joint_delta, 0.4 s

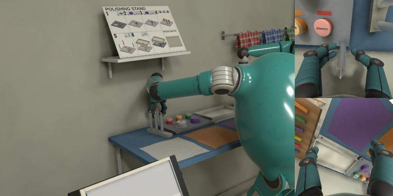R joints 111 70 -80 110 102 -86 -73, 464 -180 181, -1 0 -100, -73 68 1, 126, tips 0 -75 146, 12 74 147, -12 74 147. L joints 79 57 -46 69 -108 89 127, 631 325 74, 13 -1 -99, -19 98 -3, 36, tips 0 27 145, 12 -26 147, -12 -27 146. Torso joints 430. Base. Camera -974 928 558, 93 -31 -21, -33 -94 -7

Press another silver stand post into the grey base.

L459558522654521525588501t500501500i500500500m500500500 B500500500
